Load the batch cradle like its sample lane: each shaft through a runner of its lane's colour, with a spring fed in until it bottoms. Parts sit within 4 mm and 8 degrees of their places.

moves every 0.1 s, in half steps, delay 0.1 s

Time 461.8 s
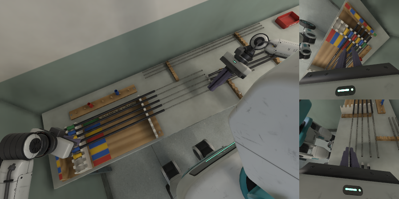C568 R553675330442570458461521590006e654619317 L410651270492598518407486535020e421596183

R406498457e453526536
R405498459
R405500459
R405498459
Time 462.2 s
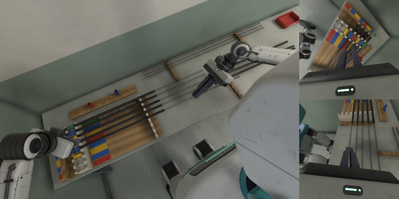C568 R532675321442570458461521590006e642626325 L410651270492598518407486535020e421596183

R405498459
R408500461
R422500466
R437498473
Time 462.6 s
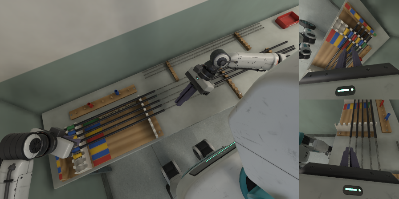C568 R512675312442570458461521590006e626632332 L410651270492598518407486535020e421596183

R455498480
R470500487
R479500491
R487500494
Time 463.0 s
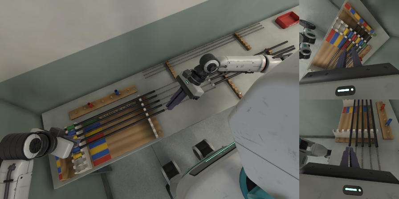C568 R504675309442570458461521590006e618634333 L410651270492598518407486535020e421596183

R493500496
hold
hold
R497498498499500502511
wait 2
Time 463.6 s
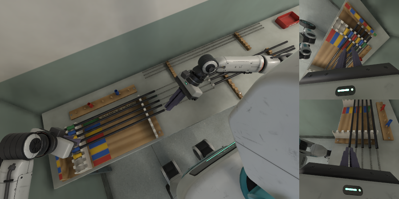C568 R504675309442570458461521590006e618634333 L410651270492598518407486535020e421596183

hold
R502498501
R511484509 L500500500
R522470517
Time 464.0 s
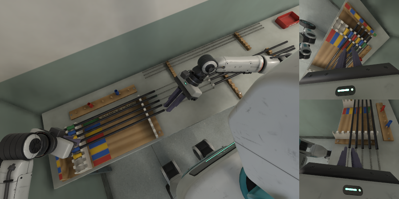C568 R504674308441569458461521589017e618634333 L410651270492598518407486535020e421596183

R540462526502500501500
R558462536503500502500
R582476542507500504500
R601490547508500505500e598466464
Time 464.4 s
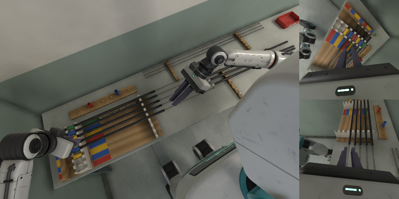C568 R514666315440569460461518590017e631628331 L409652270492598518407486535020e421596183

R609498550508500505500e599458455
R609498550507500507500
R607498549507498507500
R607498551510498507500
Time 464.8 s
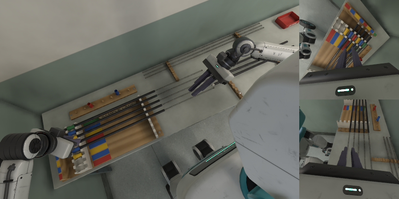C568 R538665326436569465460510591017e653618319 L410651270492598518407486535020e421596183

R607500551510500507500
R609500550508500505500
R607502549508498505500
R607506549508498505500
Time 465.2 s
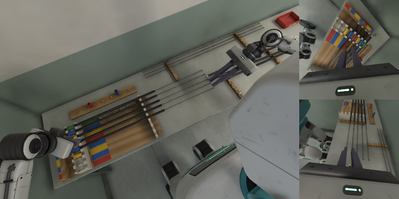C568 R563665338433568470460501592017e664607307 L410651270492598518407486535020e421596183

R609512550508500505500
R607514551510500507500
R606518550508498505500
R607522549509498504500
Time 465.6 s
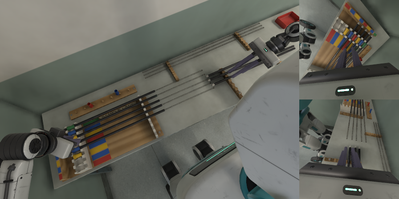C568 R587668349429566474460493591017e667601302 L410651270492598518407486535020e421596183

R605526547509500504500
R604526549508500505500
R601526547507500504500
R594526543507500504500
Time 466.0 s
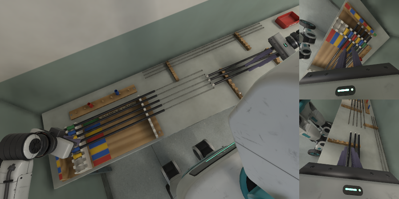C568 R611673360426564478461485591017e666605305 L410651270492598518407486535020e421596183

R577522536505500503500
R560518530504498501500
R541512522504498501500
R523508513
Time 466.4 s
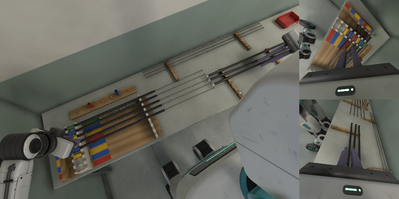C568 R627677367424563481461481590017e661613311 L410651270492598518407486535020e421596183

R508504505
hold
hold
R500500500
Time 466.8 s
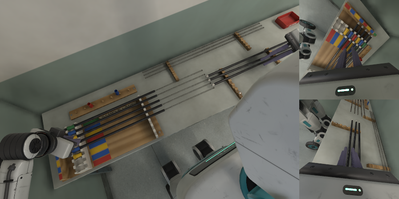C568 R629677368424563481461480590017e660614312 L410651270492598518407486535020e421596183

hold
hold
R500512500
R501522503
R499524504
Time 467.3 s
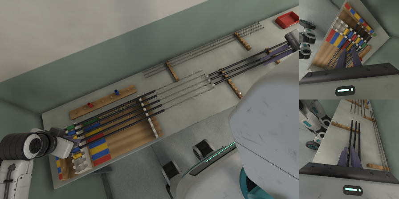C568 R629679368425563481461480590017e659616313 L410651270492598518407486535020e421596183

R498520503
R498516503
R498512506
R497514508
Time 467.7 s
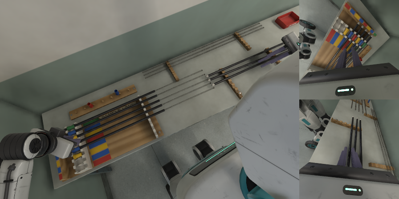C568 R629683369424563481461480590017e657619315 L410651270492598518407486535020e421596183

R498520506
R498514503
hold
hold
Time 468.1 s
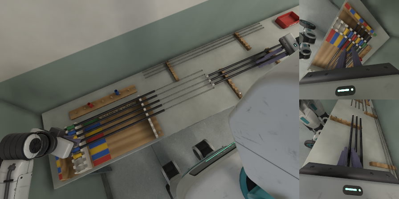C568 R628686370425563481461480590017e655621316 L410651270492598518407486535020e421596183

hold
hold
R500500500500500500483
hold
hold
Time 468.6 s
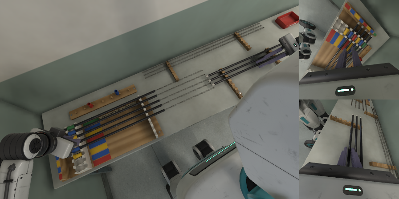C568 R628686370425563481461480590015e655621316 L410651270492598518407486535020e421596183

hold
hold
R500486500
R500464500
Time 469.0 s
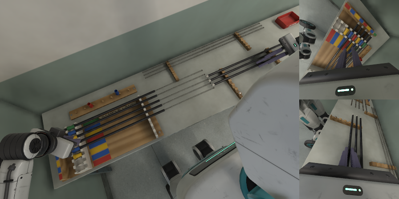C568 R628685370425563481461480590011e656620316 L410651270492598518407486535020e421596183

R497440498
R492426495
R471436479494500498500
R441460454488500497500
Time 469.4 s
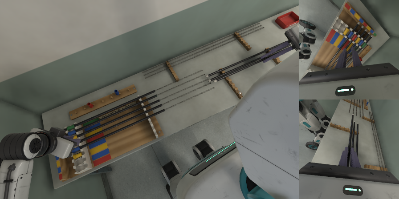C568 R625671368426564480460482590011e662611310 L410651270492598518407486535020e421596183

R417480436486500496500
R405492426483500493500
R400500423480500494500e516474475
R398502421482500495500e509486482
